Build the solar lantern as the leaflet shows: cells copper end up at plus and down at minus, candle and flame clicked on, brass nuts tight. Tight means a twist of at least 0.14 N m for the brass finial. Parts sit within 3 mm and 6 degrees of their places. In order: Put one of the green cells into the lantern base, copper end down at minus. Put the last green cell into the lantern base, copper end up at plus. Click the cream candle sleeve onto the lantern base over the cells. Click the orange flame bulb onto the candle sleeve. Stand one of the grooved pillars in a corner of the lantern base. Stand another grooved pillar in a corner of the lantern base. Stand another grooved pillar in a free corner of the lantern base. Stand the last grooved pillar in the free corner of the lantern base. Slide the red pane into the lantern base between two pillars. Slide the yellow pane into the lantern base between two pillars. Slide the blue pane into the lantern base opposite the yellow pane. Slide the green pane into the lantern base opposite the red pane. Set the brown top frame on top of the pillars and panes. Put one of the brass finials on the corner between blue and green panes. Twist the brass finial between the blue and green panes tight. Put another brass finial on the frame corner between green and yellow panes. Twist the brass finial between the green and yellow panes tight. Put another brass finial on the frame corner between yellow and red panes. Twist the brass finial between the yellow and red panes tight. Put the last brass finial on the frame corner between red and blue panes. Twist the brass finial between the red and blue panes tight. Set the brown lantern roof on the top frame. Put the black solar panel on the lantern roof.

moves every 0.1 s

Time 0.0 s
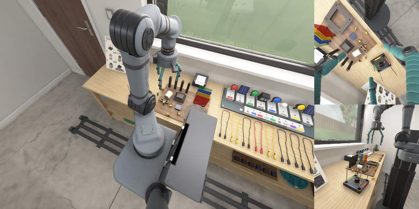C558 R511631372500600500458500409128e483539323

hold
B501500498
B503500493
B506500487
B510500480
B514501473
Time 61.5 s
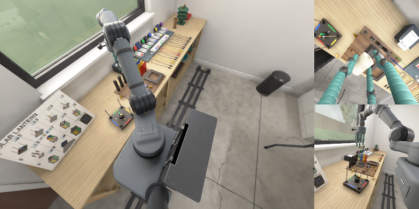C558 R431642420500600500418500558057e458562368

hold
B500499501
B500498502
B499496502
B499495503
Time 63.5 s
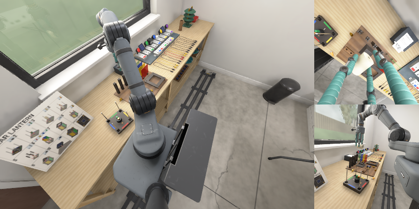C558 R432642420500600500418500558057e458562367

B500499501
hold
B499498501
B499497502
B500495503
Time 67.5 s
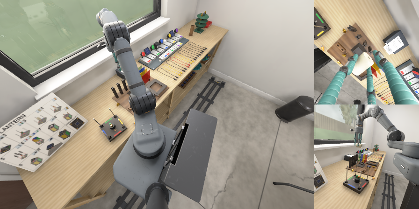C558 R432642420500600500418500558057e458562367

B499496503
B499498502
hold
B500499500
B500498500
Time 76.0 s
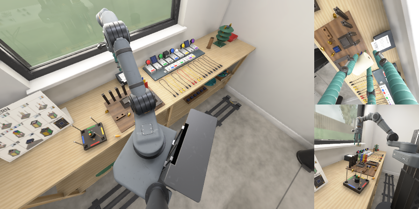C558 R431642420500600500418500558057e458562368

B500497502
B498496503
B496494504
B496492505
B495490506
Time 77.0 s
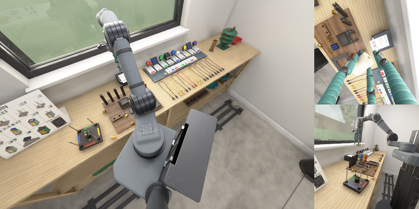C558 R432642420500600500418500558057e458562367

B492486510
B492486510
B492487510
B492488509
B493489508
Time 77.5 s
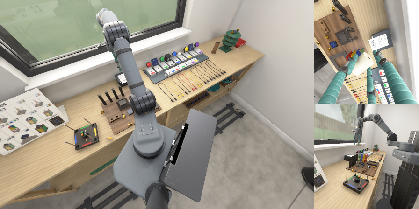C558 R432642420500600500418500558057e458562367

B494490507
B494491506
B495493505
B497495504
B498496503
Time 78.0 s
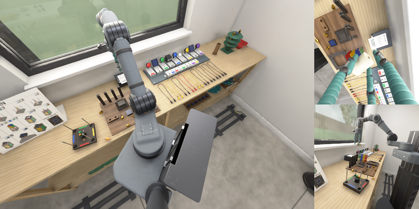C558 R431642420500600500418500558057e458562368

hold
hold
hold
hold
hold
hold
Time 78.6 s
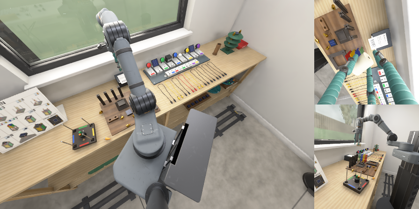C558 R432642420500600500418500558057e458562368

hold
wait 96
R499500500 B500501498
R498500499500499500500 B501502496
R496500498 B502502494
R494500498500498500500 B502503492
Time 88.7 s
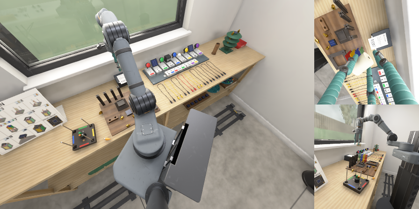C558 R430642419500600500418500557057e457562367

R494500498500498500500 B503504490
R494499497500498500500 B504505488
R491500496500497500500 B503506487
R490500495500497500500 B504507485
R491500495500497500500 B505507483
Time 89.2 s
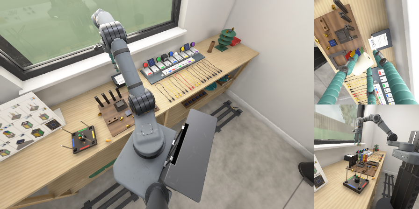C558 R426642418500600500415500553057e455562367

R490500496500496500500 B505508481
R488500496500496500500 B504509480
R488499495500496500500 B505509479
R488499493500496500500 B506509478
R486501495500495500500 B505510478
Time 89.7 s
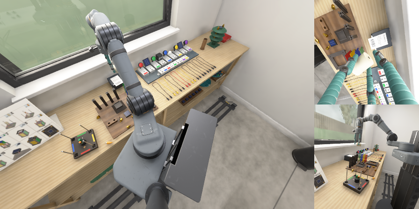C558 R420642415500600500412500547057e451563365

R487501494500495500500 B505511477
R487499494500496500500 B505511477
R486499494500496500500 B505511476
R486501494500495500500 B504511476
R487501494500495500500 B504511476
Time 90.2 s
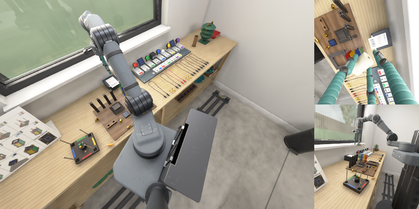C558 R412643411500600500407500538057e447563363

R488499493500496500500 B505510477
R487500494500496500500 B504510478
R487501494500496500500 B503511479
R489499494500496500500 B503510479
R489499494500496500500 B503509480
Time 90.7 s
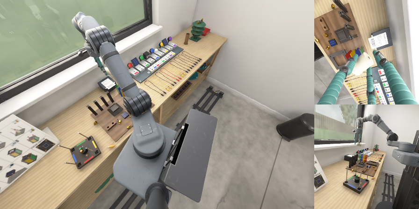C558 R406642408500600500405500531057e442564362

R489500495500496500500 B502509482
R490500496500497500500 B502508483
R491499495500497500500 B502507485
R492500496500497500500 B502507487
R494501497500498500500 B502506488
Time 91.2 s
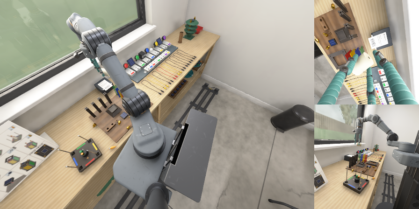C558 R401642405500600500403500525057e439565361

R494500497500498500500 B501505490
R496500497 B500504492
R498500498500499501500 B500502495
R498500499 B501501497
hold
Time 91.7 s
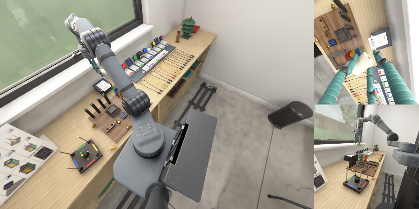C558 R399642404500600500403500523057e438565360

hold
hold
hold
hold
hold
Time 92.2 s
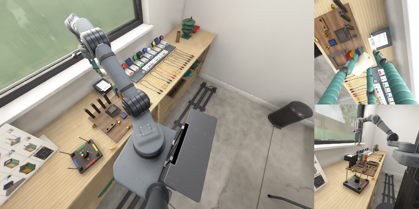C558 R399643404500600500403500523057e438565360

hold
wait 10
R500499500
R500493500
R500484500
R500470499501497500500
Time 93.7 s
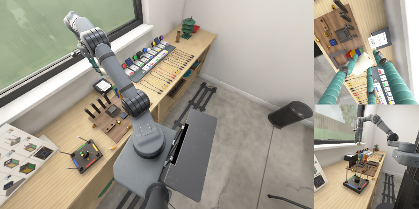C558 R399639404500600500403500523057e438565360

R499459497502492500500
R498455489506478500500
R497458478511464500500
R496465465514457498500
R495472456514456496500
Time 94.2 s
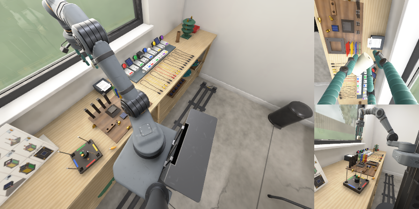C558 R397617395496599515404500474057e444551345

R493480453514456494500
R493486451515457492500
R493490449515458489500e524486463
R493493448516459487500
R493497449516460485500
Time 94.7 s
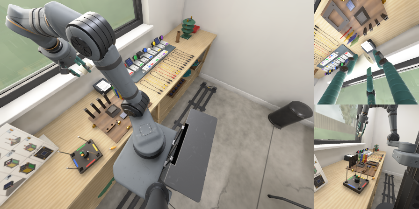C558 R393609368489591539455531416057e458540322

R493500448517461483500
R493502448517462481500
R492504448518463479500
R492506449519465477500
R492509449519466476500
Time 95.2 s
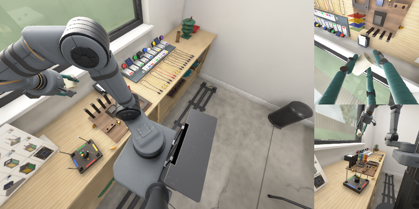C558 R390611340483578560534562429057e457539310

R493512449520467474500
R494514450521469473500
R493516450521471472500
R493519451521472470500
R493522453521474468500
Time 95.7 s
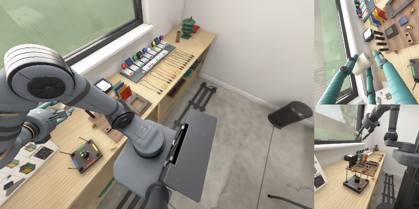C558 R386619312479560577590543491057e439542287

R494525455522476467500
R494529457522477466500
R494532459522479465500
R495535462522481464500e474541435
R495538465522483464500e477549437
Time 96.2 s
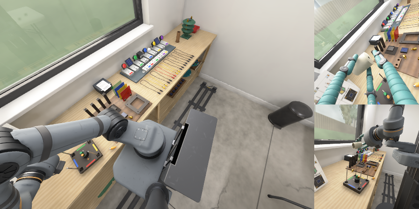C558 R383635289476537590590473535057e421560251

R496541470523485463500e479556439
R496544474523487462500
R497547479523490461500
R498548484522492461500
R499543490519495466500
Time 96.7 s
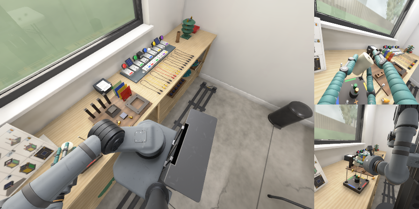C558 R381660276475512596538410521057e410595221

R499536495516496472500
R499529498512498477500
R500521499509499483500
R500512500505499490500
R500505500
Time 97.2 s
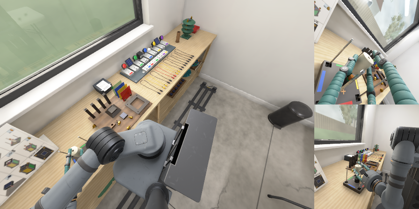C558 R381674274474500597502400500057e408617214

hold
hold
hold
hold
hold
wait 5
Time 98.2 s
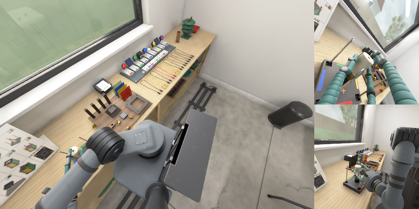C558 R381674274473500596500400500057e408617214

R501507498
R502514496
R502517497501501499500
R501515499
R500510500
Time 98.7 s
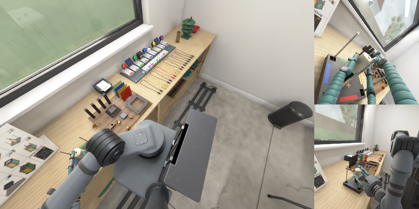C558 R382681273474499597500400499057e409624213

R500504500
hold
hold
R500500500
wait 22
R500501500500500501500
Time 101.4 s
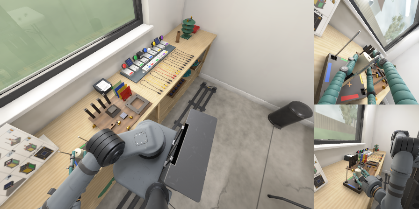C558 R382682273474500597500400499057e409625213

R500502501
R500502501500499501500
hold
R500502500
R500504500
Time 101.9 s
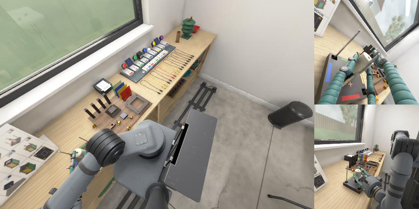C558 R382683273474499596501400499057e409626213

R500505500
R500505500
hold
hold
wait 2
R499503499
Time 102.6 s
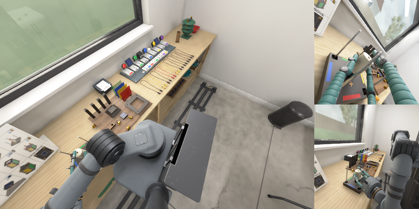C558 R381683273473498596501400499057e409628214

R499502499
R500501498
hold
R501501499
R501500501
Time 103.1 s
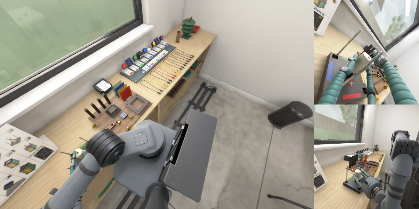C558 R382684273473499596501400499057e409627213

R501500502
R500500502
R499500502
R498500501
R498500501
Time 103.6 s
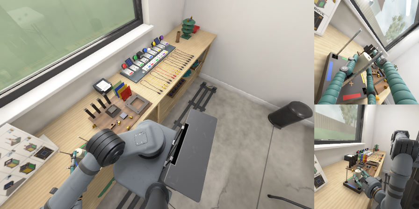C558 R382684273474500596501400500057e409627214

R498500500
R498500499
R499500498
R500500498
R501500498
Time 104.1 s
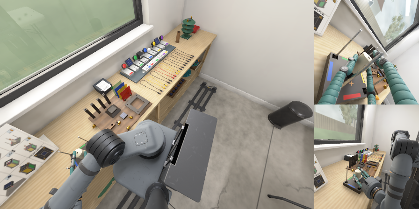C558 R382684273474499596501400499057e409627213

R502500500
R502500501
R501500502
R501500503
R499500503
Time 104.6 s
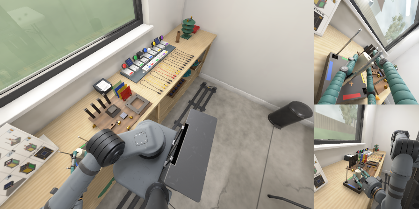C558 R382684273473499596501400500057e410627213

R498500502
R497500501
R497500500
R498500500
R500500500
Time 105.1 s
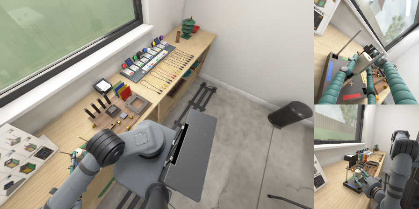C558 R381684273474500597500400500057e409627214

R500501500
R500503500
hold
hold
hold
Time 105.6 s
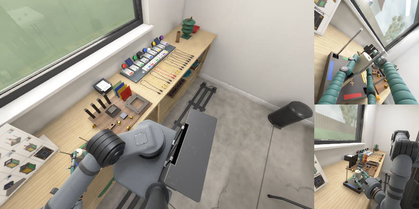C558 R382685273473499596501400499057e409628213

hold
R500503500
R500507500499500500500
R500510500
R500511500498500500500
R500511500
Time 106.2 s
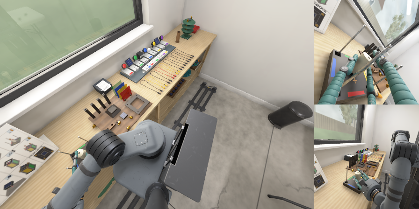C558 R382688273474501596501400501057e410631214

R500511500498500499500
R500511500
R500509500
R500509500
hold
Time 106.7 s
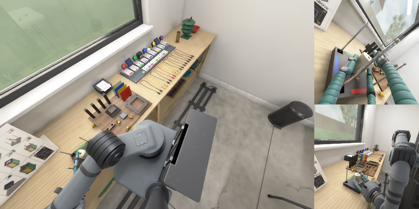C558 R381691273473500596501400500057e409635215

hold
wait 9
R500506500
R500503500498501500500
R500501500499501500500
R500498500500500500500
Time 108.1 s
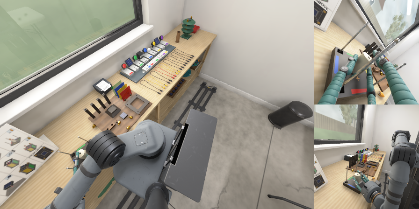C558 R381691273473500596501400500057e410634214

hold
hold
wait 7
R500498500501500501500
hold
R500498500501500501513
